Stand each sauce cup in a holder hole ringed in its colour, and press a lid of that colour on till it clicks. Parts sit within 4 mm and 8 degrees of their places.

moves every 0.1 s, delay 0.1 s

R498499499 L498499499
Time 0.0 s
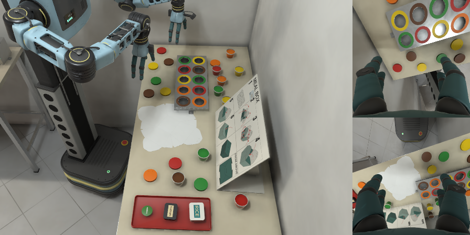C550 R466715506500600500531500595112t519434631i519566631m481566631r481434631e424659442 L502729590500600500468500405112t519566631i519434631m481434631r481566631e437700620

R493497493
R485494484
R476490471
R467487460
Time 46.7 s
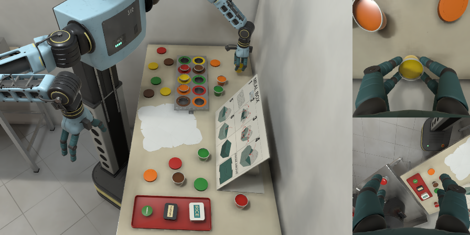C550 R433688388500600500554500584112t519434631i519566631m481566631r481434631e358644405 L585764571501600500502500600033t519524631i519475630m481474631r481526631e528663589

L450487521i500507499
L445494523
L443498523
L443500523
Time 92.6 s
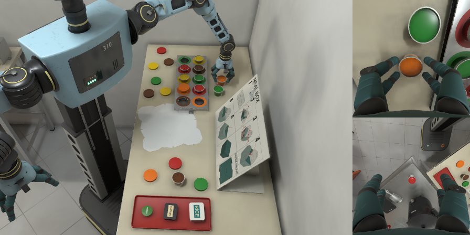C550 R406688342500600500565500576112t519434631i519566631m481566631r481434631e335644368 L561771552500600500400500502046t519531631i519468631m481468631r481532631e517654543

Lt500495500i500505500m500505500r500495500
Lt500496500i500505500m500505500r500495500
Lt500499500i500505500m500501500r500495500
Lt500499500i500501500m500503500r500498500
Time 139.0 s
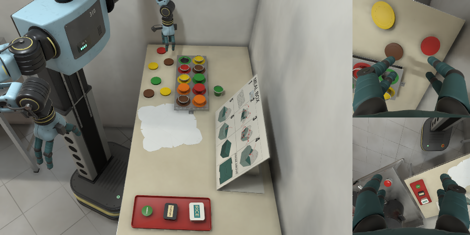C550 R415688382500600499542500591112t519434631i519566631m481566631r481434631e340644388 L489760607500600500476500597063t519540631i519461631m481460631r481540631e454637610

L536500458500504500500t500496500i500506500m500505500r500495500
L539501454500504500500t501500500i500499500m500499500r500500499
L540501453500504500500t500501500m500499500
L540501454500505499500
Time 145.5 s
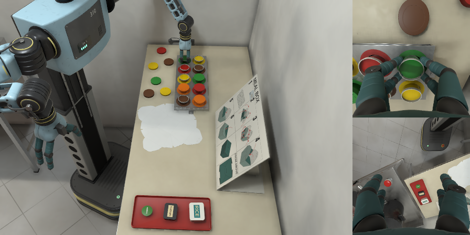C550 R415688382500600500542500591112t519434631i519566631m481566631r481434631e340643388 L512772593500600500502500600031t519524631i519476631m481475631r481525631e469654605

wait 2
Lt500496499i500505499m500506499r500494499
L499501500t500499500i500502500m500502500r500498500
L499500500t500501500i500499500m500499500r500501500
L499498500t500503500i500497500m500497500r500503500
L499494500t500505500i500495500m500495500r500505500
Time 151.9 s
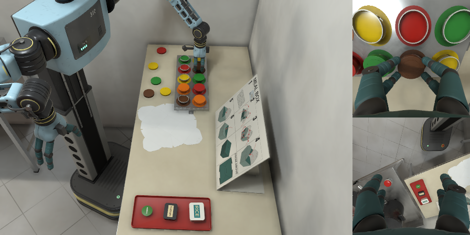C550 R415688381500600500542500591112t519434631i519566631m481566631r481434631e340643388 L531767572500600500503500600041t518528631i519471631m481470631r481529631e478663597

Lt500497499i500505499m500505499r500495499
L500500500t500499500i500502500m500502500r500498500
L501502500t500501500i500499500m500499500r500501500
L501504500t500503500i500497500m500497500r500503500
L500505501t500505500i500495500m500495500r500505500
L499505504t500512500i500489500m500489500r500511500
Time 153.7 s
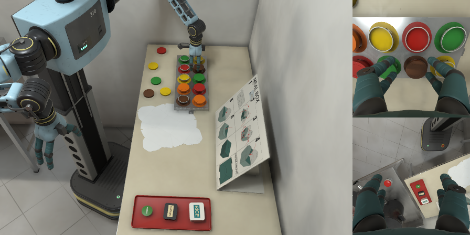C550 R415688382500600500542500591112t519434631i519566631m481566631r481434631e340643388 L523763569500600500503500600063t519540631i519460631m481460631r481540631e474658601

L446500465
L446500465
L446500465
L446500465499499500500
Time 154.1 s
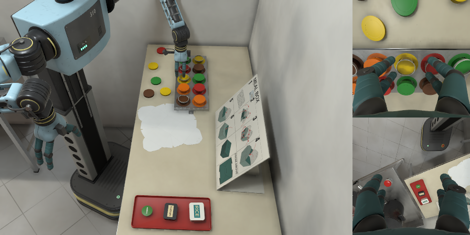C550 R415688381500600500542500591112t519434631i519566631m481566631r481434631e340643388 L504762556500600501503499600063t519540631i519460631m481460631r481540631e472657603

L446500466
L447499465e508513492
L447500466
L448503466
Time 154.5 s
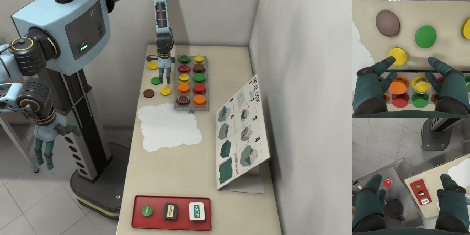C550 R415688381500600500542500591112t519434631i519566631m481566631r481434631e340643388 L485762543501600500502500600063t519540631i519460631m481460631r481540631e473660602

L450508468
L463515476
L478519487
L491517495
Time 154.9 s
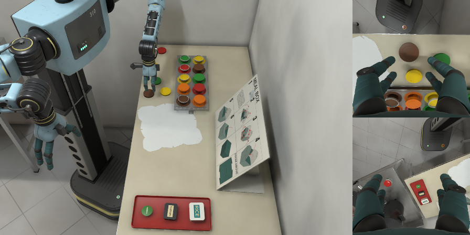C550 R415688381500600500542500591112t519434631i519566631m481566631r481434631e340643388 L468765531501600500502500600063t519540631i519460631m481460631r481540631e477670595

L497511499
L499506501
hold
hold
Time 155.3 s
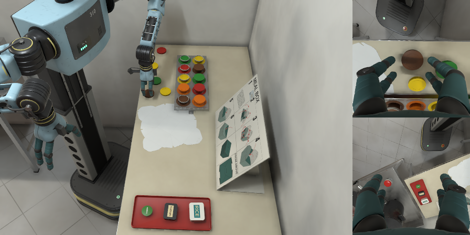C550 R415688381500600500542500591112t519434631i519566631m481566631r481434631e340643388 L466770530500600500502500600063t519540631i519460631m481460631r481540631e477674593

hold
L499510502t500495500i500505500m500505500r500495500
L498519502
L498521502t500495500i500505500m500505500r500495500
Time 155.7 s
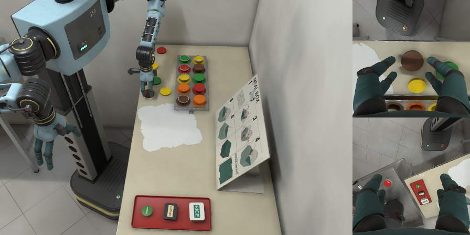C550 R415688381500600500542500591112t519434631i519566631m481566631r481434631e340643388 L465772530500600500502500600060t519538631i519462631m481462631r481538631e477675593

L499515501t500495500i500505500m500505500r500495500
L500508501t500495500i500505500m500505500r500495500
Lt500495500i500505500m500505500r500495500
L499501501t500495500i500505500m500505500r500495500
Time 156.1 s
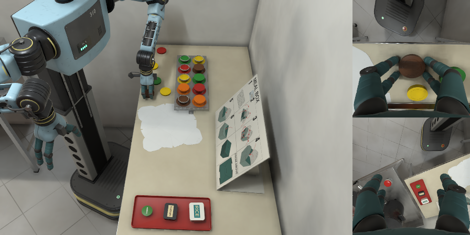C550 R415688381500600500542500591112t519434631i519566631m481566631r481434631e340643388 L465777530500600500502500600048t519532631i519468631m481467631r481533631e477678591

Lt500495500i500505500m500505500r500495500
Lt500499500i500505500m500501500r500499500
Lt500497499m500505499r500496499
Lt500496499i500507499m500508498r500493499
Li500506499
hold
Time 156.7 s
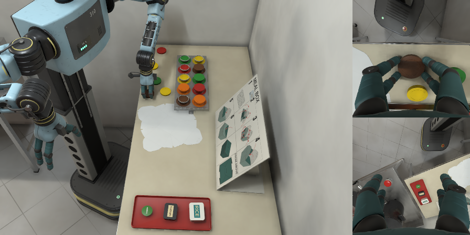C550 R415688381500600500542500591112t519434631i519566631m481566631r481434631e340643388 L465777530500600500502500600042t519529631i519471631m481470631r481530631e477678591

L500499500m500506499
L500494500
L500485500
L503470500
L508458498
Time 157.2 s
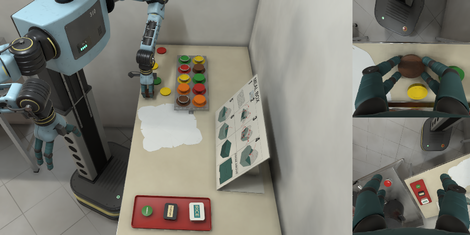C550 R415688381500600500542500591112t519434631i519566631m481566631r481434631e340643388 L465775530500600500502500600042t519529631i519471631m481470631r481530631e477677592

L523463492
L539475486
L551489482
L556495480
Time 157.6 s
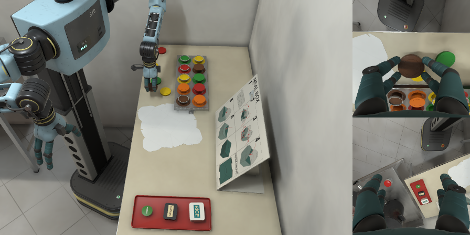C550 R415688381500600500542500591112t519434631i519566631m481566631r481434631e340643388 L472763528500600500502500600042t519529631i519471631m481470631r481530631e478671594

L557499479
L556499479e518504478
L555499480
L553499481
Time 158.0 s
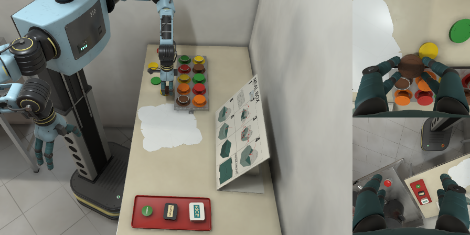C550 R415688381500600500542500591112t519434631i519566631m481566631r481434631e340643388 L493762520500600500502500600042t519529631i519471631m481470631r481530631e484672588

L544500484
L533501488
L520502493
L511502497
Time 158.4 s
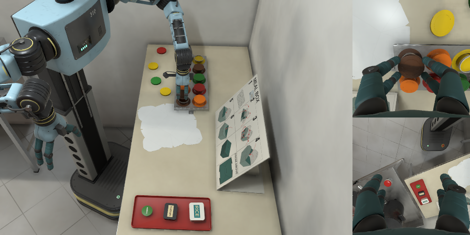C550 R415688381500600500542500591112t519434631i519566631m481566631r481434631e340643388 L510762514500600500502500600042t519529631i519471631m481470631r481530631e489674580

hold
hold
hold
L494507503
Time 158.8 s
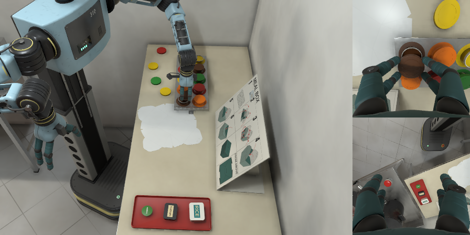C550 R415688381500600500542500591112t519434631i519566631m481566631r481434631e340643388 L513763513500600500502500600042t519529631i519471631m481470631r481530631e490675578

L491513506
L491513506
L495508504
L498504502
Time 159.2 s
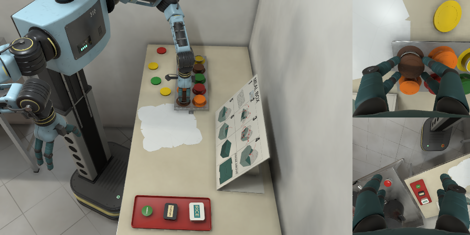C550 R415688381500600500542500591112t519434631i519566631m481566631r481434631e340643388 L511766514500600500502500600042t519529631i519471631m481470631r481530631e489676579

hold
hold
hold
L499500500t500497500i500505499m500504500r500495499
L498502500t500499500i500502500m500501500r500498500
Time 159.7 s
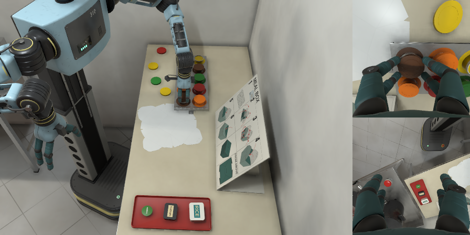C550 R415688381500600500542500591112t519434631i519566631m481566631r481434631e340643388 L511767515500600500502500600042t519529631i519471631m481470631r481530631e489676579

L498504501t500501500i500499500m500499500r500501500
L499506501t500503500i500497500m500497500r500503500
L499506497t500505500i500495500m500495500r500505500
L499504492t500511500i500488500m500489500r500511500
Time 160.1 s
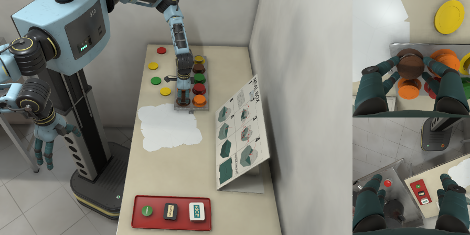C550 R415688381500600500542500591112t519434631i519566631m481566631r481434631e340643388 L510769514500600500502500600045t519531631i519469631m481468631r481532631e489677578

L499501489t500509500i500491500m500492500r500509500
L499499490t500505500m500495500r500505500
L500496496
L500492503
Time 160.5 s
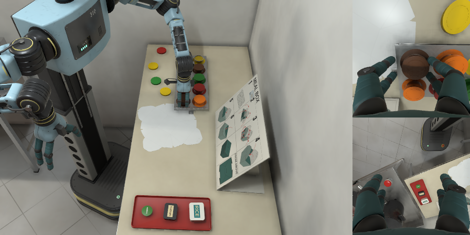C550 R415688381500600500542500591112t519434631i519566631m481566631r481434631e340643388 L510769511500600500502500600063t519540631i519460631m481460631r481540631e489679575

L499487505
L497483506
L487484513
L475488524
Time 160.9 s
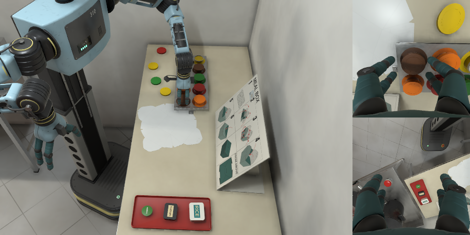C550 R415688381500600500542500591112t519434631i519566631m481566631r481434631e340643388 L510765512501600500502500600064t519540631i519460631m481460631r481540631e489677577

L464494534
L458498540
L456503542
L458508539
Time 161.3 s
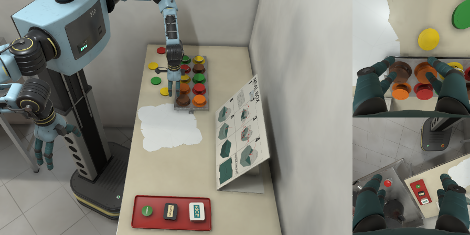C550 R415688381500600500542500591112t519434631i519566631m481566631r481434631e340643388 L497763524501600500502500600064t519540631i519460631m481460631r481540631e484671588

L469515529
L482519517
L492517507
L498512503
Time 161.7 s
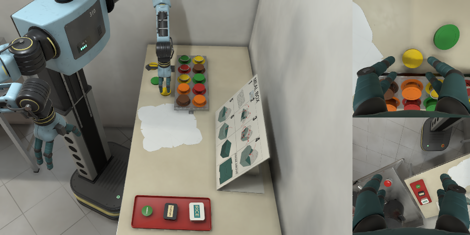C550 R415688381500600500542500591112t519434631i519566631m481566631r481434631e340643388 L487768533501600500502500600064t519540631i519460631m481460631r481540631e478668595

L499506501
hold
hold
hold
L500510500t500495500i500505500m500505500r500495500e504503495
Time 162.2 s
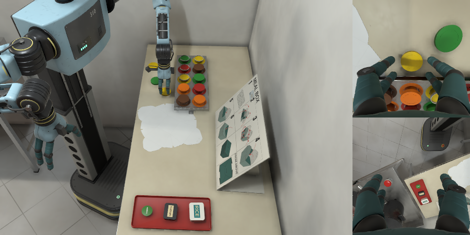C550 R415688381500600500542500591112t519434631i519566631m481566631r481434631e340643388 L487770534500600500502500600064t519540631i519460631m481460631r481540631e478670595

L500519500
L500521500t500495500r500495500
L499515500t500495500i500505500m500505500r500495500
L499508501t500495500i500505500m500505500r500495500
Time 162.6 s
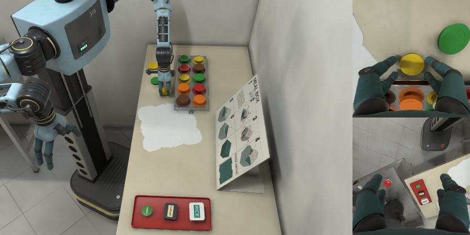C550 R415688381500600500542500591112t519434631i519566631m481566631r481434631e340643388 L487775534500600500502500600055t519535631i519464631m481464631r481536631e479672592

L499503501500501500500t500495500i500505500m500505500r500495500
Lt500495500i500505500m500505500r500495500
Lt500495500i500505500m500505500r500495500
Lt500499500i500505500m500501500r500495500
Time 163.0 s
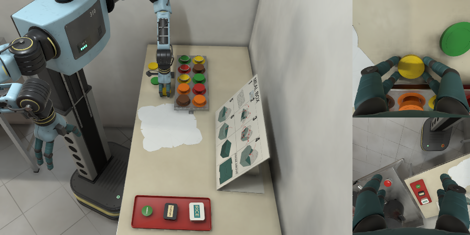C550 R415688381500600500542500591112t519434631i519566631m481566631r481434631e340643388 L487778534500600500503500600045t519530631i519469631m481469631r481531631e480673592

Lt500498499i500503499m500503499r500497499
Lt500495498i500507498m500508498r500493498
Lt500495499
hold
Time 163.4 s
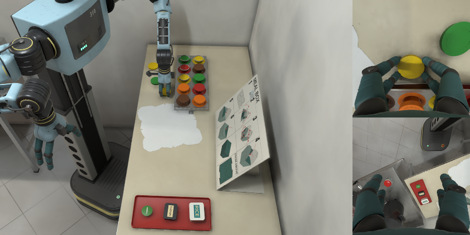C550 R415688381500600500542500591112t519434631i519566631m481566631r481434631e340643388 L487777534500600500503500600042t519528631i519470631m481469631r481530631e480673592

L499499501
L499494500
L500486500
L501472501
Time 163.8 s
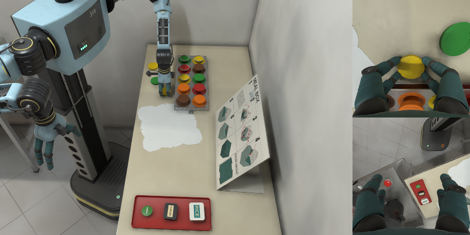C550 R415688381500600500542500591112t519434631i519566631m481566631r481434631e340643388 L487777534500600500503500600041t519528631i519471631m481470631r481529631e479673592

L503462504
L514464511
L525473520
L536485526
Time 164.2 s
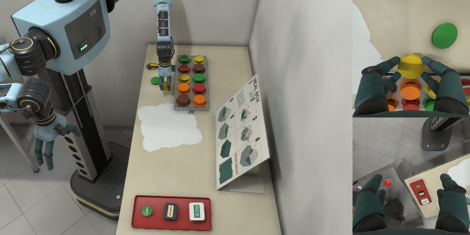C550 R415688381500600500542500591112t519434631i519566631m481566631r481434631e340643388 L489766535500600500503500600041t519528631i519471631m481470631r481529631e478666596

L540494529
L542499529
L540500528
L534500525
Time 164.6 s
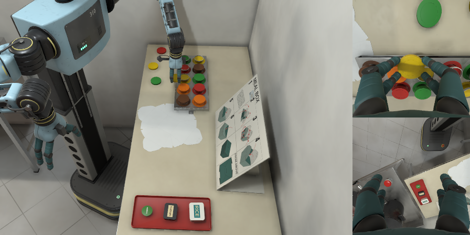C550 R415688381500600500542500591112t519434631i519566631m481566631r481434631e340643388 L502762545500600500503500600041t519528631i519471631m481470631r481529631e476661599

L526501520
L517502513
L509502507
L504501504
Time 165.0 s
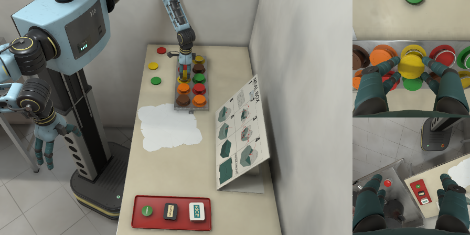C550 R415688381500600500542500591112t519434631i519566631m481566631r481434631e340643388 L513763552500600500503500600041t519528631i519471631m481470631r481529631e476660600

hold
L499500501
hold
hold
L493506499
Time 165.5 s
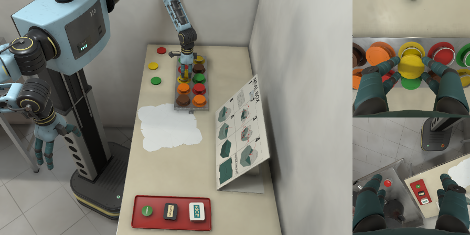C550 R415688381500600500542500591112t519434631i519566631m481566631r481434631e340643388 L514763553500600500503500600041t519528631i519471631m481470631r481529631e476660599

L488512498
L489512498
L494508499
L497504500
